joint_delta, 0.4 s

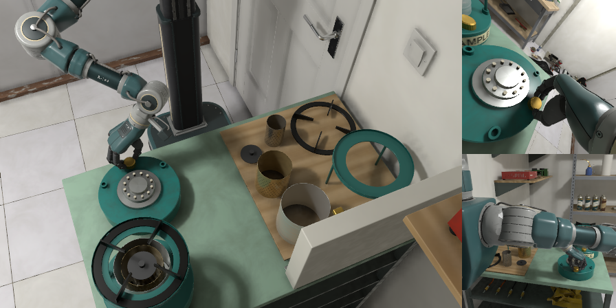R joints 62 61 -86 108 42 -100 132, 470 -341 75, 1 -1 -100, 14 -99 1, 24, tips 11 28 123, 24 67 125, 7 67 124, -10 43 56, -22 42 51. Torso joints 804. Base. Camera 1228 -382 1212, -50 23 -84, 38 92 3

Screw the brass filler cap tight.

R501498501496502499498502t501499500i500502500m500501500r500500500l500500500 B500500500
